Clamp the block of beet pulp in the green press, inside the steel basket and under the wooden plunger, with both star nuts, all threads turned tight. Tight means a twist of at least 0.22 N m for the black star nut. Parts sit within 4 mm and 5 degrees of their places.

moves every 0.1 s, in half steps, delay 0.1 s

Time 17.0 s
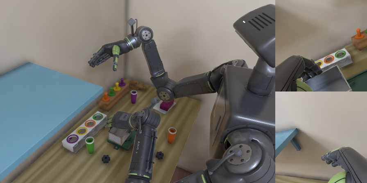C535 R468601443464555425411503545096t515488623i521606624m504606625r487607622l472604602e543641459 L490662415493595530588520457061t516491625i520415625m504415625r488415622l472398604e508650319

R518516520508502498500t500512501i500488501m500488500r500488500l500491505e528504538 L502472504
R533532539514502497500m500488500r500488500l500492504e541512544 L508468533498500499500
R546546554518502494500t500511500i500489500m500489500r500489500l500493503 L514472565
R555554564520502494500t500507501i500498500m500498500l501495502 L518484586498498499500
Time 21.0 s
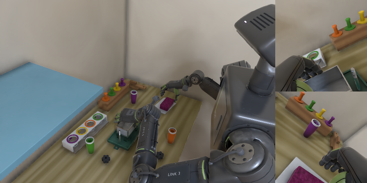C535 R554685502491599505415490552071t515504625i521590626m504590625r488591622l473591609e639662450 L495684445494596528589518458061t516492625i521415625m504415625r487415621l472398604e514651344

R497534501492500486500 L501520498501500498500
R498520499 L501516498
R499506497500500500500 L502510497
R502500497 L501504498
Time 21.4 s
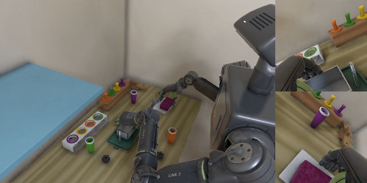C535 R553692503500600500415500552071t515504625i521590626m504590625r488591622l473591609e637662452 L495689445495596528589517458061t516492625i521415625m504415625r487415621l472398604e515652343

L501500498
L501498498
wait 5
L499496497
hold
hold
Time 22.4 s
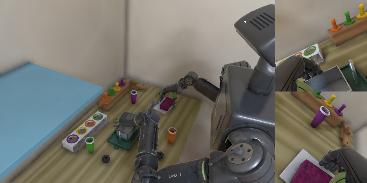C535 R554692503500600500415500552071t515504625i521590626m504590625r488591622l473591609e637662452 L495689445495596528589517458061t516492625i521415625m504415625r487415621l472398604e515652343

hold
Rt500504500i500496500m500495500r500495500l499495501 L501498498t500484499i500508500m500505500r500502500
Rl499495501 L501498498500498500500t501500500i500501500m500501500r500501500
Rt500504500i500496500m500495500r500495500l499497500 Lt500502500i500498500m500498500r500498500l500499499
Rt500504500i500496500m500495500r500495500l500501499 Lt500503500i500496500m500496500r500495500
Rt500504500i500496500m500495500r500495500l499503498 Lt500509500i500489500m500489500r500489500l500498499
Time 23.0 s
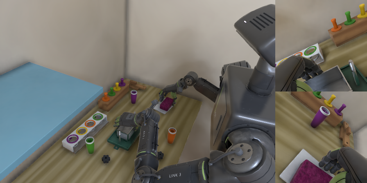C535 R554692503500600500415500552063t515508625i521586626m504585625r488586622l473583611e637662452 L495689445495596528590517459066t516495625i521414625m504414626r487414621l472398604e515653344

Rt500504500i500496500m500495500r500495500l499506498 Lt499510500m500491500r500491500
Rt500504500i500495500m500495500r500495500l499508498 L501494498t499506500i500495500r500495500
Rt500504500i500495500m500495500r500495500 L501486498t499500500l500499500
Rt500504500i500495500m500500499r500495500 L501478498l499500500
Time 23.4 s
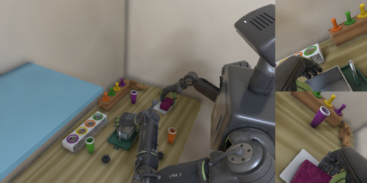C535 R554692503500600500415500552052t515513625i521580626m504579625r488580622l473587610e637662452 L495689445495596528590517459084t515504625i521404626m504405626r487404622l472396603e515652344

Rt500499500i500495500m500502500r500495500 L499474497l500502501
Rt500501500i500499500m500499500r500498500 L499478497l500504502e491488504
Rt500506499i500498499m500497500 L499484497500498500500l500505502
Rt500513498i500497499m500495499
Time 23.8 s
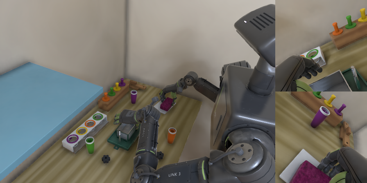C535 R554692503500600500415500552051t515512625i521577626m504579625r488576622l472590609e637662452 L495684445495596528590517459082t515502625i521405626m504404626r487404622l473402605e513650344

Rt500513498i500495499r500499500 Ll499500500
Rt500512499i500494500m500496500
Ri500493500r500498499
R499494497 L501496498
R499484497 L501484498
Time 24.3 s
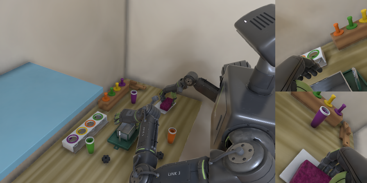C535 R554692503500600500415500552048t516514624i521577626m504577626r487577622l472590609e637662452 L495684445495596528590517460082t515502625i521405626m504404626r487404622l473406607e513650344

R498468496 L499468497501500503500
R485446482 L493452481503498511500
R468428464500498500500 L484446465505496522500
R451430449500496500500e456506534 L474454447507496530500e480496452
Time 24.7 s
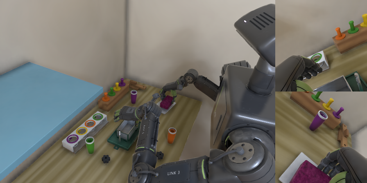C535 R551684500499600500415500552048t516514624i521577626m504577626r487576621l472590609e634661456 L494676443489595529589523461082t515502625i521405626m504404626r487404622l473406607e511649341

R442440441500494500500e444510534 L468466433508496533500e480498436
R437452435 L462472425509498536500e483500424
R436460432500496500500 L459476418509498536500e486498416
R434464431500496500500 L455478413506500529500e485488409
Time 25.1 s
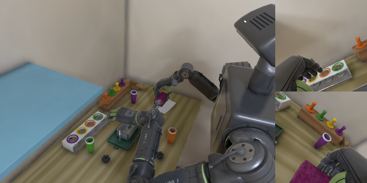C535 R538672487500600500413500550048t516514624i521577626m504577626r487576621l472590609e621664463 L485668429464587535581547465082t515502625i521405626m504404626r487404622l473406607e507649325

R433470429500496500500 L451478411498502522500e488480406
R432474428500496500500 L448476409494504513500e486466405
R432478428500496500500 L446476408490504505500e485454406
R430482427500496500500 L450476413487504502500e488450416
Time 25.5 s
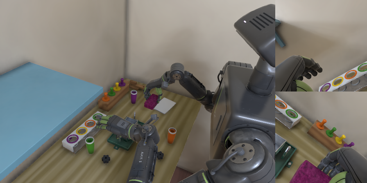C535 R523666472500600500412500547048t516514624i521577626m504577626r487576621l472590609e601665466 L473664409453581534573558463082t515502625i521405626m504404626r487404622l473406607e504642304

R430484427500496500500t499512499i500494499m500496499r500499500 L457476424487504499500e493452428
R432488428499496502500 L470482446490502496500e494460449
R431492429499496502500 L482488468495502497500
R431500429500496500500 L492494486
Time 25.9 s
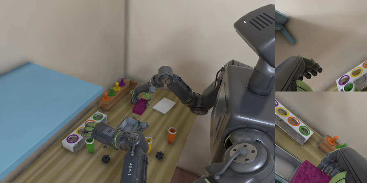C535 R507664457500600500410500544048t515514625i521577626m504577626r487577621l472590609e582666461 L464660395454584529572554456082t515502625i521405626m504404626r487404622l473406607e502633292

R436508432500496500500 L499496494
R457532452
R478552475
R494550491
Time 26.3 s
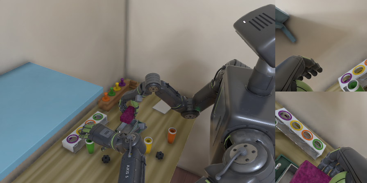C535 R495669445501600501410501543048t515514625i521577626m504577626r487577622l472590609e575667454 L464659394455585528572553456082t515502625i521405626m504404626r487404622l473406607e503633292

R501532498
R503514499
hold
R502498501
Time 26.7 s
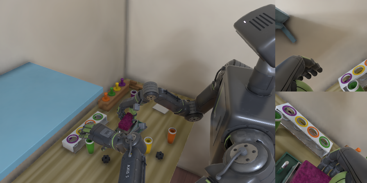C535 R494676444500600500409500542048t515514625i521577626m504577626r487577622l472590609e578668453 L464659394455585528572553456082t515502625i521405626m504404626r487404622l473406607e503633292

hold
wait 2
R503496502 L503498502
hold
hold
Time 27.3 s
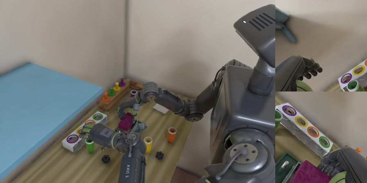C535 R494676444500600500409500543048t515514625i521577626m504577626r487577622l472590609e578668453 L464659394455585528572553456082t515502625i521405626m504404626r487404622l473406607e502633292

L503498499
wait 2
R503502499
R502506501500502500500
R502514501
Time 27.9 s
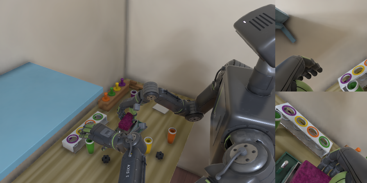C535 R494676444500600500410500543048t515514625i521577626m504577626r487577622l472590609e579668453 L464659394455585528572553456082t515502625i521405626m504404626r487404622l473406607e503633292

R501520498500502500500
R501522498
R501518498
R503512499
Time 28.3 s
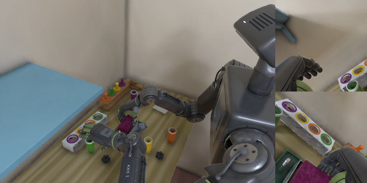C535 R494681444501600500410500544048t515514625i521577626m504577626r487577622l472590609e581669452 L464659394455585528572553456082t515502625i521405626m504404626r487404622l473406607e503633292

R502506501
hold
hold
hold
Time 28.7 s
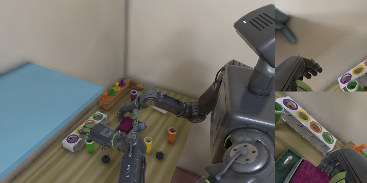C535 R494683445501600500410500544048t515514625i521577626m504577626r487577622l472590609e582669452 L464659394455585528572553456082t515502625i521405626m504404626r487404622l473406607e503633292

R503498499t500506499i500497499m500498499r500499500
Rt501500500i500499500m500499500r500499500
Rt500498500i500502500m500502500r500502500l500502499
Rt500496500i500504500m500505500r500505500l500504498
R500498500500498500500t499494500i500509500m500509500r500509500l500506498
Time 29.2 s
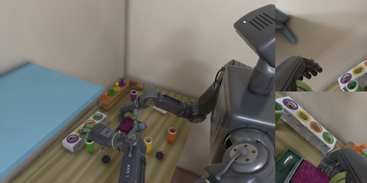C535 R494683444500600500410500544051t515512625i521578626m504578626r487578622l473590609e582669452 L464659394455585528572553456082t515502625i521405626m504404626r487404622l473406607e503633292

R502496501t500496500i500507500m500507500l500504499
R505490503l499500500
R507482507l500496501
R512478522l500496501
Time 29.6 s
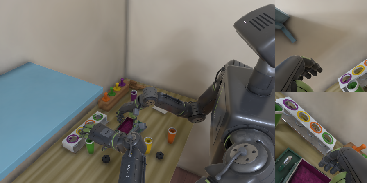C535 R495682445501600500410500543063t515508625i521586626m504586626r487585622l472592608e582669453 L464659394455585528572553456082t515502625i521405626m504404626r487404622l473406607e503633292

R518476532l500497501
R519482530
R512488522
R507494511
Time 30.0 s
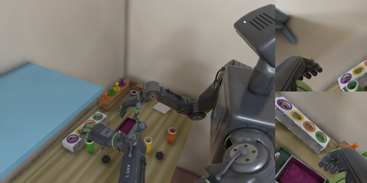C535 R497678450500600500410500543063t515508625i521586626m504586626r487586622l472589609e583668456 L464659394455585528572553456082t515502625i521405626m504404626r487404622l473406607e503633292

hold
hold
hold
hold
R502492508501504503500t500505500i500494500m500494500r500494500l500495500
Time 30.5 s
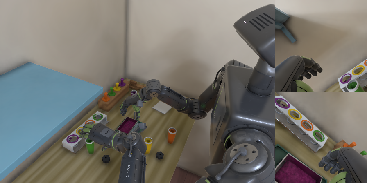C535 R498677452501600500410500543063t515508625i521586626m504586626r487586622l472588609e584668457 L464659394455585528572553456082t515502625i521405626m504404626r487404622l473406607e503633292

R504486521501510506500t500511500i500488500m500488500r500488500l500489500
R505476541502518508500t500511500i500488500m500488500r500488500l500489500
R505470557501526510500t500509500i500495500m500494500r500495500l500497500
R504468566502530513500t500503500i500497500m500497500r500497500l500497500
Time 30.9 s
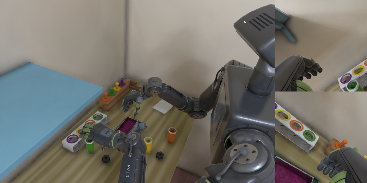C535 R499673460495600501416495554040t515519625i521574626m504574626r487574622l472577610e585667459 L464659394455585528572553456082t515502625i521405626m504404626r487404622l473406607e503633292

R505468569503532514500t500499500i500499500m500499500r500499500
R505470571503532514500t500503499i500496499m500497499
R504474573504532512500t500501500i500499500m500499500
R504478573504532512500t500502500
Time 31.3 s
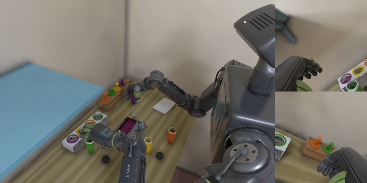C535 R499667476486599506433486573035t515521624i521571625m504572625r487573622l472575610e585667461 L464659394455585528572553456082t515502625i521405626m504404626r487404622l473406607e503633292

R503478575504532512500m500501500e496492514
R503480575505534510500e493490515
R503484575506534509500
R503488575505534508500
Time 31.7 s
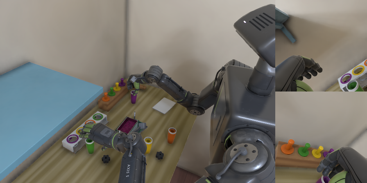C535 R500663493481597513454479586036t516521625i521572626m504572625r487573622l472575610e584665463 L464659394455585528572553456082t515502625i521405626m504404626r487404622l473406607e503633292

R502490577504534509500
R503492579500534507500
R502494581497532505500
R503498584495532504500
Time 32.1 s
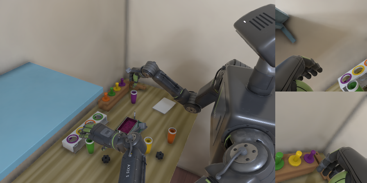C535 R500662511480596518478478595036t516521625i521572626m504572625r487573622l472575610e579662465 L464659394455585528572553456082t515502625i521405626m504404626r487404622l473406607e503633292

R503502584494534506500
R504506582491534506500e467474520
R504510582491532506500
R504514582491532506500
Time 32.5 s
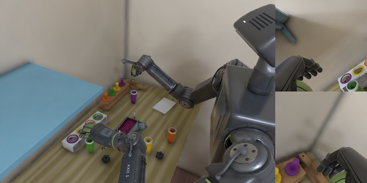C535 R500664530480597516504484599036t516521625i521572626m504572625r487573622l472575610e572657469 L464659394455585528572553456082t515502625i521405626m504404626r487404622l473406607e503633292

R503522579491532506500
R502530577490532508500
R501538571490532508500
R504544559492530509500
